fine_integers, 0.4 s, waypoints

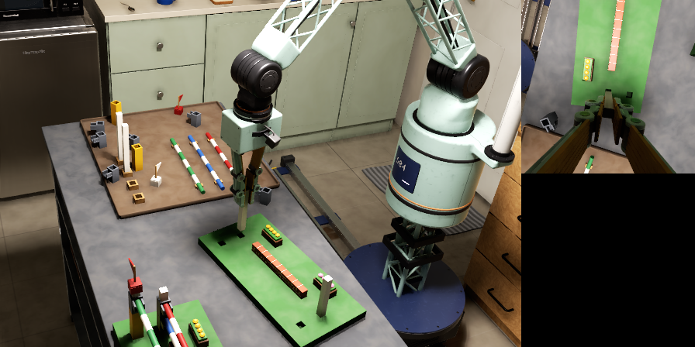R 816 201 154, 0 -1 -100, 98 21 0, 15. Base. Camera 1379 1344 1122, -38 -72 -58, -91 41 9
81558,20076,15441,19738,24329,-112,1451,0,0,0

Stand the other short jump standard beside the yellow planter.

81541,20052,14698,19774,24363,-39,782,-5,-1,-2
